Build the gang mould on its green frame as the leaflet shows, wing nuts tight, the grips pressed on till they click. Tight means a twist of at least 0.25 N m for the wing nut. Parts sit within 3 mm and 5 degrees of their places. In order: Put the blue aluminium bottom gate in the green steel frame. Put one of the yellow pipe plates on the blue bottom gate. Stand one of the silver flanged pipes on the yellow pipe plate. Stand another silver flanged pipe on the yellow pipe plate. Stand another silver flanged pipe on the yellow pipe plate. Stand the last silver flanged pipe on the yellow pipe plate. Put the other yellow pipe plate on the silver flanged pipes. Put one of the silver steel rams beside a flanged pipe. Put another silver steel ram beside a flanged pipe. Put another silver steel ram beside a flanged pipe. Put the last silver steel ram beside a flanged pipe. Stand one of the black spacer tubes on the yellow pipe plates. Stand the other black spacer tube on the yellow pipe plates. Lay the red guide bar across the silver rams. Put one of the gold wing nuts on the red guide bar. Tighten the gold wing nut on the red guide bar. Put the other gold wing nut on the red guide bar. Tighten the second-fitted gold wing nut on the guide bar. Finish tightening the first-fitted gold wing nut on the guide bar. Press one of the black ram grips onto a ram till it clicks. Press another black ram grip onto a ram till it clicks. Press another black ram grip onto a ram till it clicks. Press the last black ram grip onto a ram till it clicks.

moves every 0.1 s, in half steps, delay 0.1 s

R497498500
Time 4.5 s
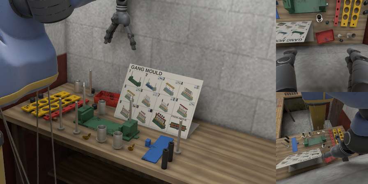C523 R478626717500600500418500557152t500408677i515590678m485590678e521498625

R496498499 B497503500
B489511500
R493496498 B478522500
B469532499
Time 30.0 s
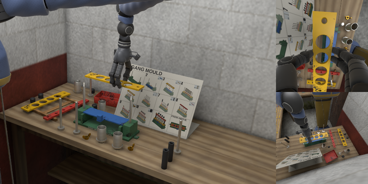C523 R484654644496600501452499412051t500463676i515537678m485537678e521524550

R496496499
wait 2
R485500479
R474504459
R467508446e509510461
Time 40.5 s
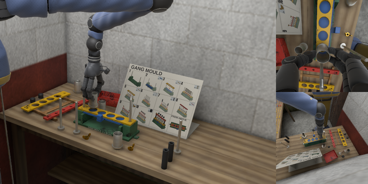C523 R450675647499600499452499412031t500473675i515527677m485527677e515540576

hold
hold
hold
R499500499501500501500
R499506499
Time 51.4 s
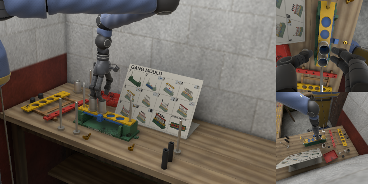C523 R461669643500600499457499410056t500460676i515539678m485538678e519539564

R489488572500456500500
R488502588500448500500
R488520590501446499500
R488534585501448499500e468514573
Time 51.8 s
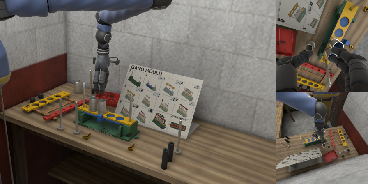C523 R459668659499600499488499401056t500460676i515539678m485538678e515537576

R489550569503456500500e470522563
R492556552503466500500
R495556530504480499500
R497552514503490497500
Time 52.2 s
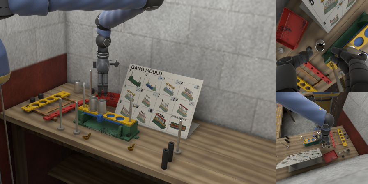C523 R458679673499600499517499402056t500460676i515539678m485538678e508541590

R499530504
hold
R497500497
hold
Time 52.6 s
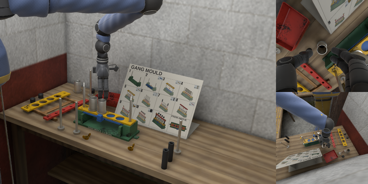C523 R458685674500600500520500402056t500460676i515539678m485538678e506545593

hold
hold
R497520503
R499540504
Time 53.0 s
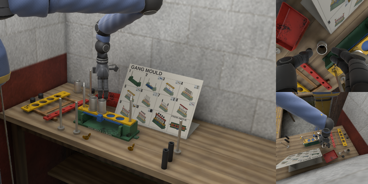C523 R458685674500600500520500402056t500460676i515539678m485538678e506545593

R499550504
R499544501501500501500
R496538499
R496526499
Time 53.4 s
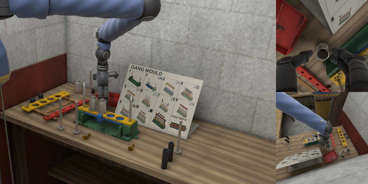C523 R458696674500600500520500402056t500460676i515539678m485538678e505552595

R496512499
R497502500
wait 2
Rt500504500i500496500m500496500
Rt500511500i500488500m500489500
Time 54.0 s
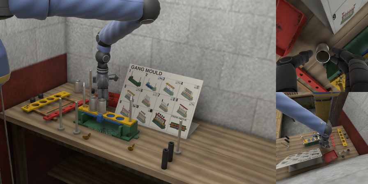C523 R458699674499600500520500402056t500460676i515539678m485538678e505555595

Rt500511500i500488500m500489500
Rt500511500i500488500m500489500
Rt500503500i500497500m500498500
Rt500509497i500492497m500494498
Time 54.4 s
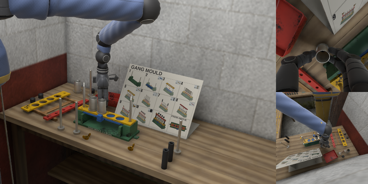C523 R458699674499600500520500402034t500471677i515528679m485528678e505555595

Rt500519492i500485494m500486495
Rt500525489i500480492m500482493
Rt500523490i500481493
Rt500520493i500483495m500484496
R499492499t500516495i500485496m500487497e499494504
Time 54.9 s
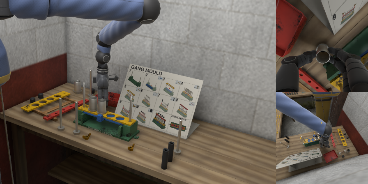C523 R458699675499600500520500402031t500473675i515527677m485527677e505555595

R499476496
R500454492500504500500m500486496
R510426473500512500500
R526406455500522500500t500520493i500483495m500485495
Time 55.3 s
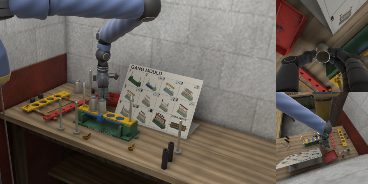C523 R458695674500600501519501402031t500473676i515527678m485526678e506551594

R540400441499530501500t500523491i500482494m500483494
R552404433499536501500t500525490i500480493m500481493
R559412429497540500500
R556420423497542500500e534454406
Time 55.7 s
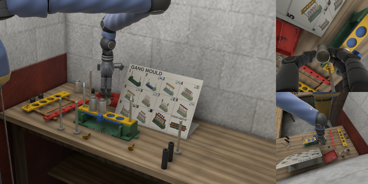C523 R466676663499600501499501400031t500473676i515527678m485526677e514541577

R544428410497544500500
R524444398497546500500
R498494404497542500500
R483538422499536501500
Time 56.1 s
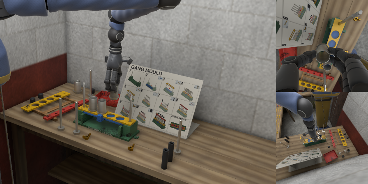C523 R476662645500600501468501405031t500473676i515526678m485526677e521533555

R484562455497522500500e506538480
R490560484497508500500e501532501
R496542501
R496524499
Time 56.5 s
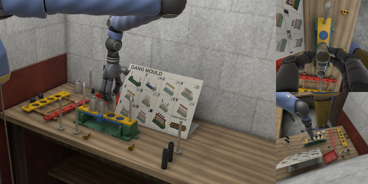C523 R474672634500600500452500412031t500473676i515527678m485526677e523540550

hold
R496498496
hold
hold
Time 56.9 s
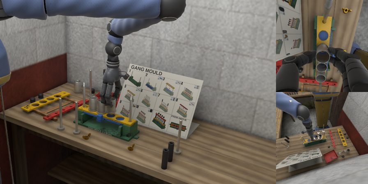C523 R474676634500600500452499412031t500473676i515527678m485526677e523542550

hold
hold
R496504501500500503500
R496512501500500506500
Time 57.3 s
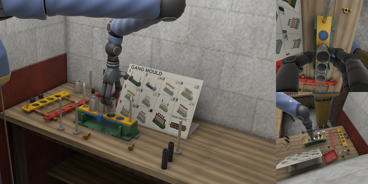C523 R474676634499600500452499412031t500473676i515527678m485526677e523542551

R497516500499500504500
R497512500
R497512500
R497510500
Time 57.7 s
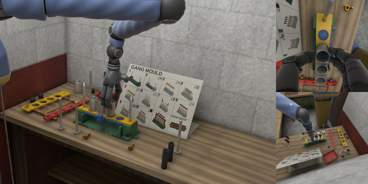C523 R473679634497600499452497412031t500473676i515527678m485526677e522544551

R496506499
hold
R497496500
hold
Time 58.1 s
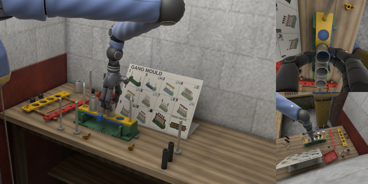C523 R473681634497600499452498412031t500473676i515526678m485526677e522546551

R497498500t500519493i500484495m500485495
Rt500506498i500495499m500495499
Rt500499500i500501500m500501500
Rt500498500i500502500m500502500
Rt500497500i500503500m500503500
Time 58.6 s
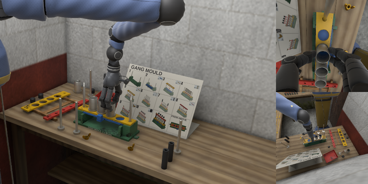C523 R473681634497600499453498412033t500472676i515528678m485527678e522546551

Rt500496500i500504500m500504500
Rt500489501i500510500m500510500
Rt500491501
Ri500506500m500506500
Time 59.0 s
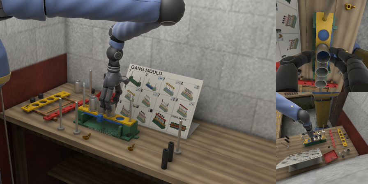C523 R473682634497600499452497412043t500467676i515533678m485532678e522546551

hold
R497492500
R497468500
R493440504
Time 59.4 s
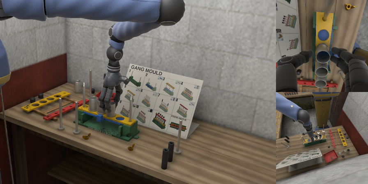C523 R473681634497600499452497412055t500461677i515539678m485538678e522546551

R480424528500492500500
R464426558500482500500e488458554
R452448586500472500500e476464590
R445474601501466499500e467480607
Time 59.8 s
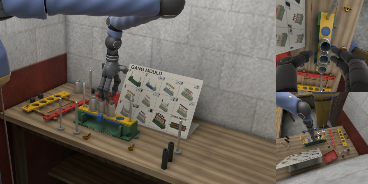C523 R470668640497600500458498409055t500461677i515539678m485538678e521538555

R441492605501460499500
R441500605503456497500
R441506602503456497500
R439510601503458497500e445502610
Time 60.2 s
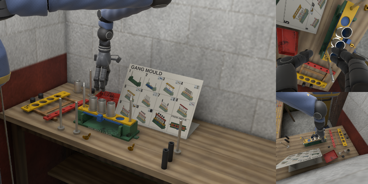C523 R459666662498600499485499401055t500461677i515539678m485538678e513536579

R439514604503460497500
R442516604503464497500
R442520601501476499500
R442518601501486499500
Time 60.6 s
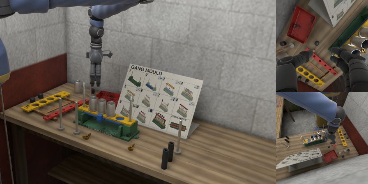C523 R447669683499600499514500401055t500461677i515539678m485538678e501536602

R442520601
R442522601e423526587
R442524601e417526584
R444524603
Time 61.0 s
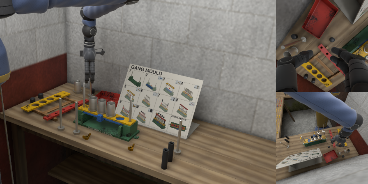C523 R435674705499600499520499402055t500461677i515539678m485538678e485541621

R442526601
R442524601
R444528600
R446526597
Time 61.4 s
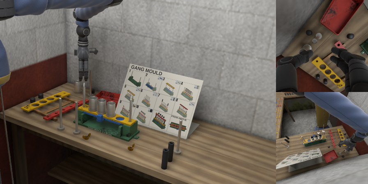C523 R424680727499600499520499402055t500461677i515539678m485538678e466547637

R454522579
R467516555
R484506530
hold
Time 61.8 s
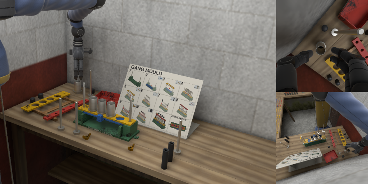C523 R414685744499600499520499402055t500461677i515539678m485538678e446554648

hold
hold
hold
hold
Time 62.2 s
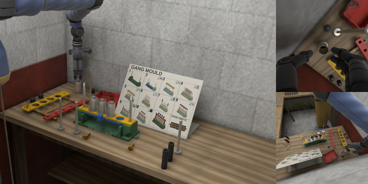C523 R414685745500600500520500402055t500461677i515539678m485538678e445554649

R497500497
hold
R500500497
hold
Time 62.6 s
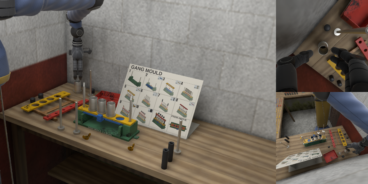C523 R414685745500600500520500402055t500461677i515539678m485538678e445555649

R499498499
hold
R494508497
R494528494
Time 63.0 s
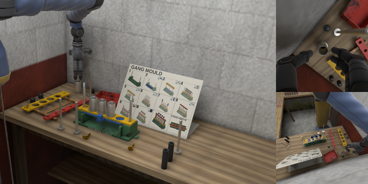C523 R414685745500600500520500402055t500461677i515539678m485538678e445555649

R494544491
R496546496
R496540499
R497532500
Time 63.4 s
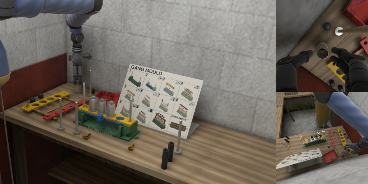C523 R413695744499600500520500402055t500461677i515539678m485538678e443560649

R499520499501500499500
hold
R497500497
hold
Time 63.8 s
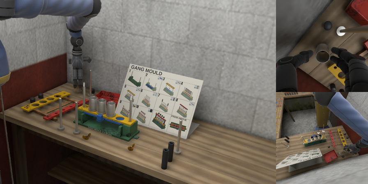C523 R413699744500600500520500402055t500461677i515539678m485538678e442563649

hold
Rt500509500i500491500m500492500
Rt500512500i500488500m500488500
Rt500512500i500488500m500488500
Rt500501500i500498500m500498500
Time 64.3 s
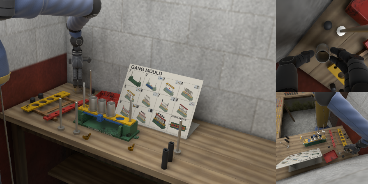C523 R413699744500600500520500402043t500467677i515532678m485533678e442564649

Rt500508497i500494498m500496498
Rt500518493i500487495m500488496
Rt500527489i500479493m500480494
Rm500481494
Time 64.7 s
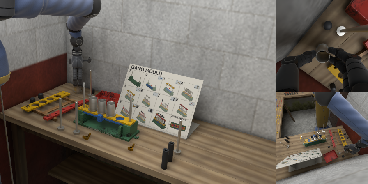C523 R413699744500600500520500402033t500472676i515528678m485527677e442564649

Rt500525490i500479493m500481494
hold
R499490499
R499478496
R502468484500502500500
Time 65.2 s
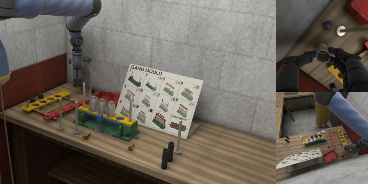C523 R413698744500600500520500402031t500474675i515527677m485527677e442563649

R503464469500504500500
R513458445500508500500
R521450418500512500500
R531446397499516501500e603462442
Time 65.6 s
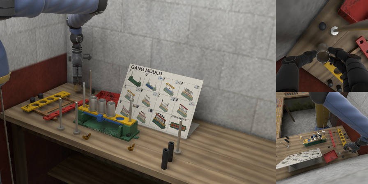C523 R415692738500600501517501401031t500474675i515527677m485527677e451558645

R537446392499518501500e601462435
R544448390499518501500
R548452392499516501500
R554452395497516500500
